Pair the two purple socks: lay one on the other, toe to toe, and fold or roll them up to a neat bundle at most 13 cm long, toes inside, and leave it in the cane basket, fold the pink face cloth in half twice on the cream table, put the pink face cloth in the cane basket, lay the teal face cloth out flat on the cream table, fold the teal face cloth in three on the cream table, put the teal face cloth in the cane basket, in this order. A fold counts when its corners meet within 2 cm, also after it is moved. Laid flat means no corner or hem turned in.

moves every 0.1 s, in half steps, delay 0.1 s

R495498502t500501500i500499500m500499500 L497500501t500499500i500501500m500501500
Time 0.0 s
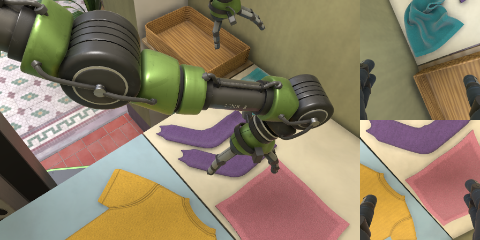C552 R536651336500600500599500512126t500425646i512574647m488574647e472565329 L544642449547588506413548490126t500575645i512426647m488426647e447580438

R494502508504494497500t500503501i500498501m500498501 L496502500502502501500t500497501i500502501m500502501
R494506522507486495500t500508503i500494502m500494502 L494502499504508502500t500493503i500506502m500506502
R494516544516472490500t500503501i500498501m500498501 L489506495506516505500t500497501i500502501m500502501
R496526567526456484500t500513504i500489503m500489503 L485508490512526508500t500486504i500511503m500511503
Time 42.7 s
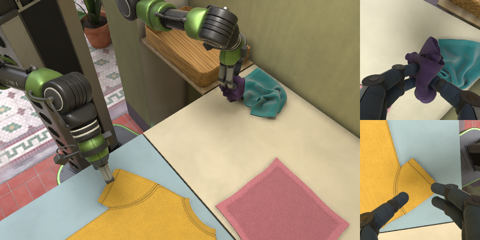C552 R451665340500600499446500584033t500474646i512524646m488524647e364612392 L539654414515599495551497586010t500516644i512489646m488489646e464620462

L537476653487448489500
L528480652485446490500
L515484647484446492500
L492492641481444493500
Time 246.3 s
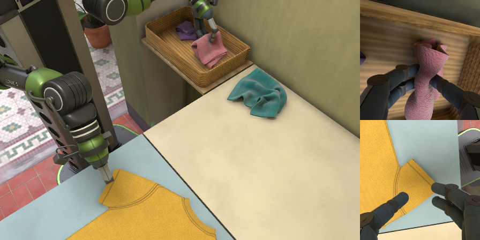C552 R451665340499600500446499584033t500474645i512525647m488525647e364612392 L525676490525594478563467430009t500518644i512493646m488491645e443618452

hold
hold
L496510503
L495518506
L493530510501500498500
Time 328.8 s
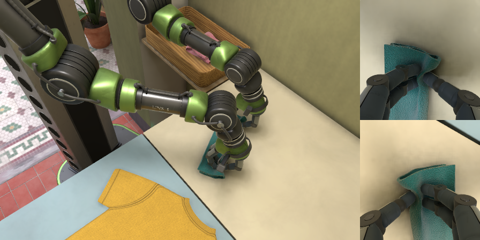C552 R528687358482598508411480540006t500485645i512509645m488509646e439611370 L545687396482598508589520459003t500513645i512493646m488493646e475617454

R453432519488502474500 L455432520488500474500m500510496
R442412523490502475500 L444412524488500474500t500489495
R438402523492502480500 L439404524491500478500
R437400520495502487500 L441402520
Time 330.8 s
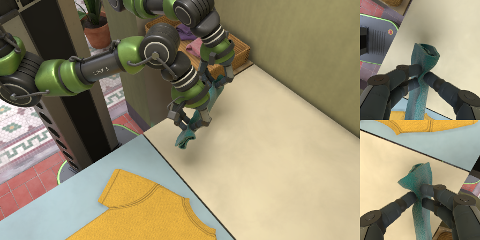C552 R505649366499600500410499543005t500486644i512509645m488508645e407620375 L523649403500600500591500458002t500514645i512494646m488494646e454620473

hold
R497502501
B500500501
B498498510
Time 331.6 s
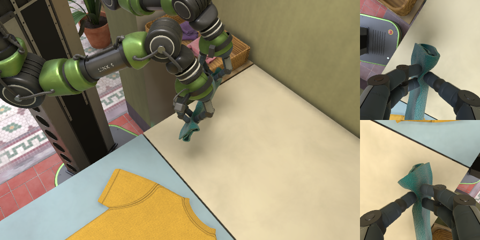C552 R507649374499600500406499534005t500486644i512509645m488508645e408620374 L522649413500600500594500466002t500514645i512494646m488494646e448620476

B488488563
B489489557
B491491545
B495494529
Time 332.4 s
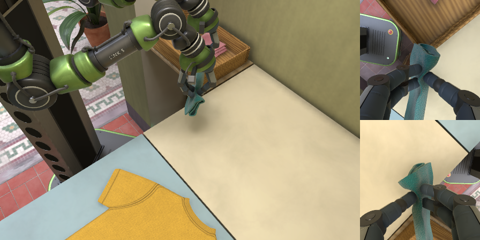C552 R510649396499600500401499511004t500487644i512509646m488508645e414620373 L515649437500600500599500490002t500513645i512495646m488494646e427620481

B497505557
B496505563
B497505562
B497505555
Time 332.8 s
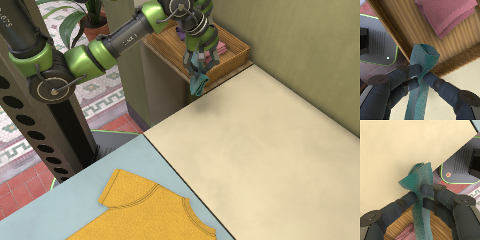C552 R513649418499600500400499494004t500487644i512509646m488508645e422620378 L510649459500600500600500507002t500513645i512495646m488494646e418620487

B498504544
B498502528
hold
hold
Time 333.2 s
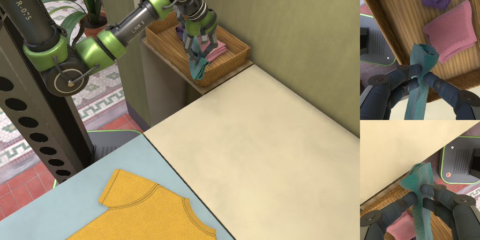C552 R513649433499600500402499482004t500487644i512509646m488508645e428620383 L506649474500600500598500518002t500513644i512495646m488494646e409620490

hold
hold
hold
R497500501
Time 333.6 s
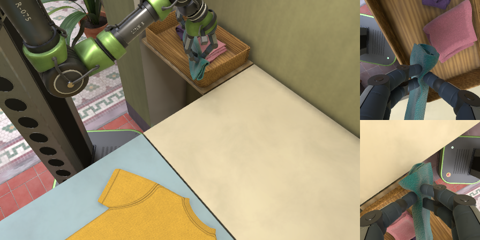C552 R513649432499600500402499483004t500487644i512509646m488508645e428620383 L506649473500600500598500518002t500513644i512495646m488494646e409620490

hold
hold
R497502510498496499500 L490502506499496502500
R495502524497490501500 L481502517497490501500
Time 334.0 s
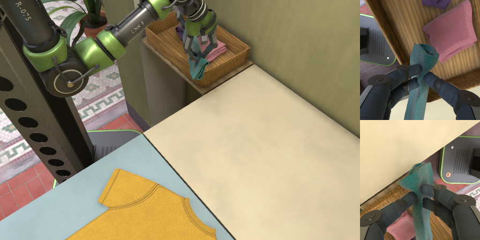C552 R513649432499600500402499482004t500487644i512509646m488508645e428620383 L506649473500600500598500518002t500513644i512495646m488494646e409620490

R490502548497482501500 L461502534497478501500
R485504568500474500500 L445504549498470499500
R482506582501470498500 L433504561500462500500
R483506590503468499500 L428504565503458499500
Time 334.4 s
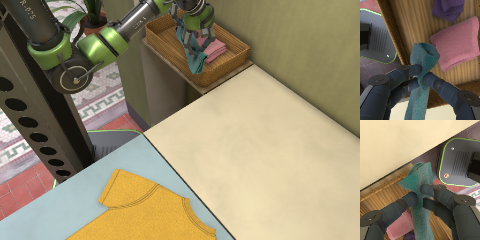C552 R511649441499600498404499471004t500487644i512509646m488508645e430620385 L499650479500600499595501531002t500513644i512495645m488494646e403619491

R481506593503466499500 L427504567503456499500
R482508591502466501500 L428508565502458501500
R484520579496472505500 L437520556496464507500
R487534563487478509500 L449536544491472514500
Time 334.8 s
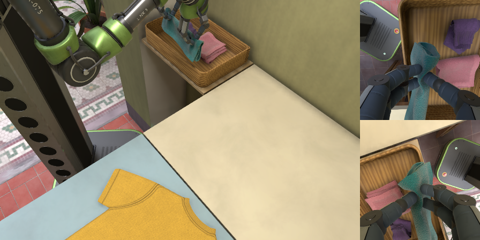C552 R508651457500600499412499452004t500488644i512509646m488508645e434619390 L486650491500600499584501554002t500513644i512495645m488494646e390617492

R491558538480486515500 L467558526485482522500
R493576519474492521500 L480578513482490529500
R496588505473496523500 L493588505479496530500
R499590502476498522500 L499590502480498528500
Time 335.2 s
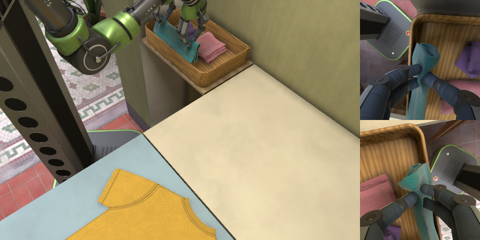C552 R507661464490598485417484446003t500488644i512509646m488508646e439616398 L480661495487598489576517562001t500513644i512495646m488494646e388616488

R506582505486498515500 L506582505484500519500
R513572511 L513572511
R519562516503498504500 L518562518499500502500
R524554519509500500500 L522554519504500497500
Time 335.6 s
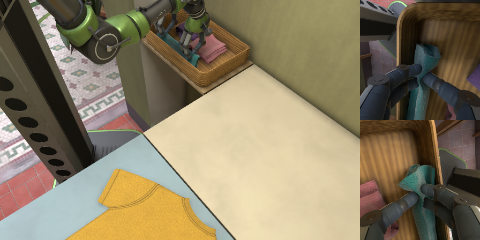C552 R508675465482595476420472447003t500488644i512509646m488508646e445613404 L482675497476595480573531560001t500513644i512495646m488494646e396618486

R526546519510500498500 L523546520505500494500
R523540516511502496500 L523540518506500492500
R518530513 L515530514506500492500
R512520508506502496500 L511518510505500494500
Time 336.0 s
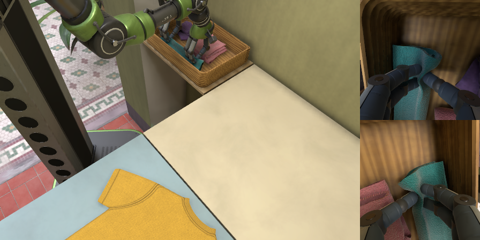C552 R512683469482597482419475446003t500488644i512509646m488508646e449611407 L486683500479596483574527561001t500513644i512495646m488494646e399619486

R505510504
R500504500501500498500 L502504501
L498502499
hold
hold
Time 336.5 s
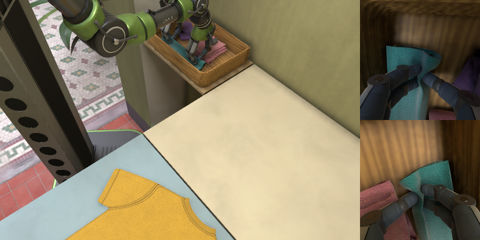C552 R514685470483597483419477446003t500488644i512509646m488508646e450611408 L487685501481597485575525561001t500513644i512495646m488494646e400619486

hold
Rt500508497i500493497m500494497 Lt500491496i500506497m500508496
Rt500502499i500499499m500500499 Lt500496499i500499499m500500498
R498502499t500496501i500506500m500506500 Lt500503501i500491501m500492500
Rt500494502i500508501m500508501 Lt500505501i500489501m500490500
Rt500494502i500508501m500508501 L498502499t500506502i500490501m500490501
Rt500495502m500505501 Lt500505501
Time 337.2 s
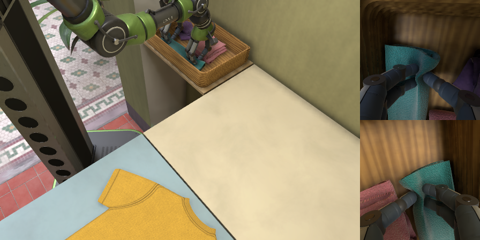C552 R514685469483597483419477446011t500485644i512513646m488513646e450611408 L487685501481597485575524561009t500515645i512488646m488488646e400619486

Rt500498500i500502500m500502500 Lt500502500i500498500m500498500
hold
R498500499i500499500
Rt500501500 L498500499
R496498498t500499500i500501500m500501500 L496498498t500501500i500499500m500499500
R496496498i500501500 L496496498
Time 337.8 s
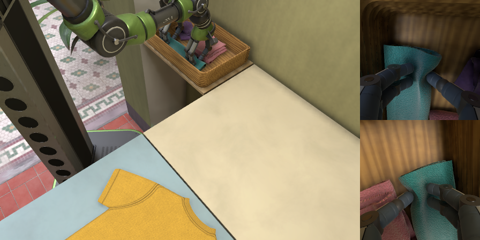C552 R514685470483597483419477446019t500481645i512517647m488517646e450611408 L487685501481597485575524562019t500518645i512483647m488483646e400619486

R496494498t500498500i500502500m500502500 L498494499t500502500i500498500m500498500
R498490499 L500490500t500501500i500499500
R502486501501500498500t500498500i500502500m500502500 L502484501501500498500t500502500i500498500m500498500
R504480502504500497500i500502500 L502480501502500496500m500498500
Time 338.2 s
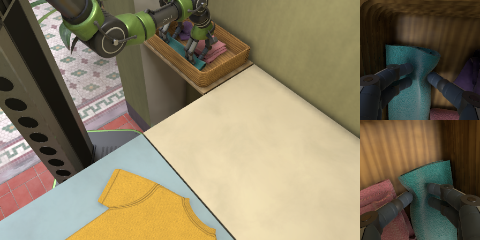C552 R513683469483597483419477446021t500480645i512519647m488519646e449611408 L487683501481597485575524562022t500520645i512481647m488481646e399619486

R505476503504500495500t500496500i500504500m500504500 L503476504505500494500t500504500i500496500m500496500
R505472504507500495500 L505474504506500492500
R506468505508500493500 L505470504507500490500
R505466504509500491500 L505466503507500490500
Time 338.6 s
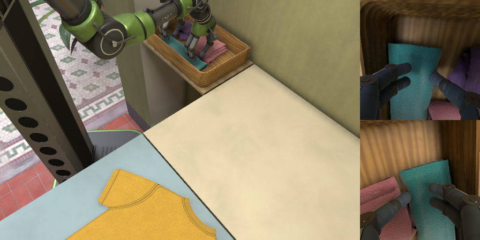C552 R514679470486598486418480446028t500477646i512522647m488522646e449612407 L488679502484598487576521562028t500523645i512478647m488478646e398619486

R500464500509500491500 L500464500507500490500
R495466496506500492500 L497464496506500492500
R492470494505500494500 L494470495505500494500
R492478494 L492478494504500495500
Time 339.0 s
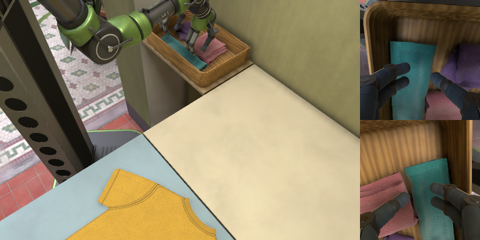C552 R515673471491599491418487445030t500476646i512523647m488523646e446613404 L489673503490599491577514563030t500524645i512477647m488477646e395618486

R495486496 L494486495
hold
R498500499
hold
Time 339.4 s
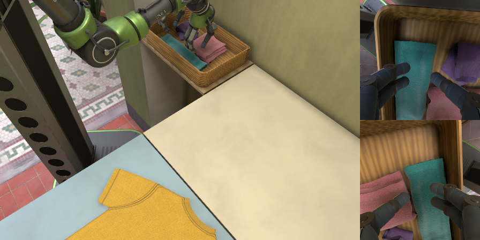C552 R514670470492599492417489445030t500476646i512523647m488523646e444614402 L488670502492599493577511563030t500524645i512477647m488477646e393618487

hold
hold
R495492491503502499500 L496504500502498505500i500501500
R493482483504506497500 L492506503504496515500t500496499i500503499m500503499
R489466468503510495500 L488510503507494526500t500497500i500503500m500503500
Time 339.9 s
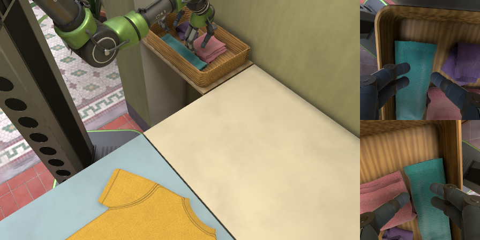C552 R514669470492599492417489445030t500476646i512523647m488523646e444614402 L488670502491599493577511563030t500524645i512477647m488477646e394618487

R484452455503514495500 L485512504510492534500t500497499i500503499
R481440444503516495500 L482514505512490539500t500499501i500502501
R479432439505518494500 L482514505513488542500t500499500i500501500m500501500
R478430436505518494500 L480514504513488542500t500495499i500504499m500504499
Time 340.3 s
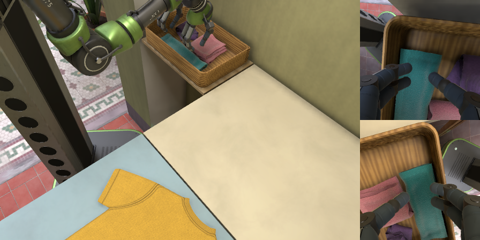C552 R512661463495600495413493451030t500476646i512523647m488523646e439617396 L485672503473596497571522568024t500521645i512480646m488480646e402619488

R476430435505518494500 L480512504516490541500t500496500i500505500m500505500
R477432438504518495500 L479514506516492541500
R478438445504518495500 L479514506516492541500t500497501i500504501m500503501
R485452457502514496500 L479516506516492541500t500499500i500501500m500501500
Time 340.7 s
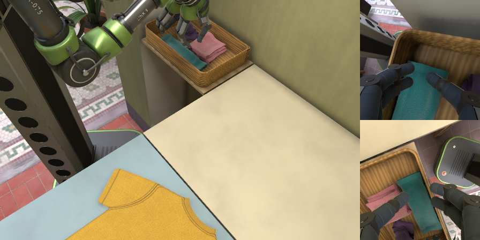C552 R508649452499600499408498461030t500476646i512523647m488523646e433619389 L481674504449586503559532574016t500517645i512484646m488484646e413620489

R488468470501510498500 L479516506517492539500t500497499i500503499m500503499
L480522504516494532500t500497500i500502500m500503500
L479528501511496523500t500497499i500504499m500503499
R498500499 L481534498506498514500t500493497i500506498m500505498
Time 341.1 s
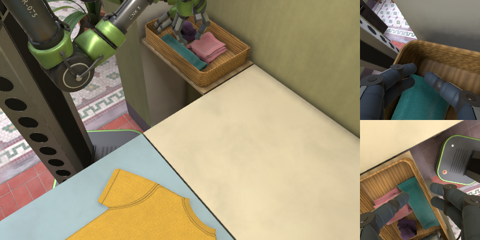C552 R506642446500600501405500467030t500476646i512523647m488523646e430619386 L477676505430571507547537580011t500515645i512487646m488486646e422620489

R498500499 L484538497502498505500t500499500i500501500m500501500
L488538497t500498500i500502500m500502500
L492534498t500496499i500504499m500504499
L496528498t500502502i500498501m500499501
